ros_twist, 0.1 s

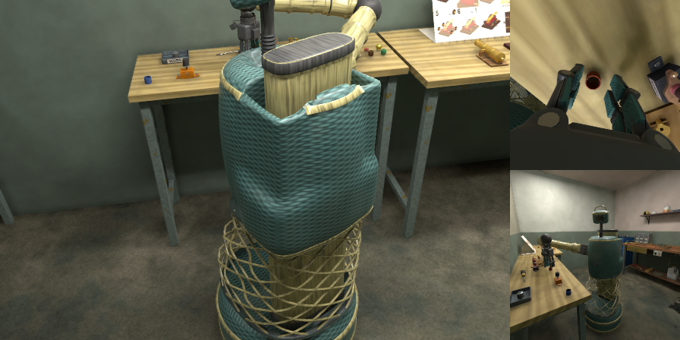R 555 -264 900, 0 0 -100, 17 -99 0, 48. Base. Camera -1001 741 1631, 69 -44 -57, -57 -82 -6

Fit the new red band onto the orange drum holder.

twist: {linear: {x: -0.009, y: 0.000, z: -0.057}, angular: {x: 0.00, y: 0.00, z: 0.00}}
gripper: {position: 0.048}
cmd_vel: {linear: {x: 0.000, y: 0.000}, angular: {z: 0.00}}
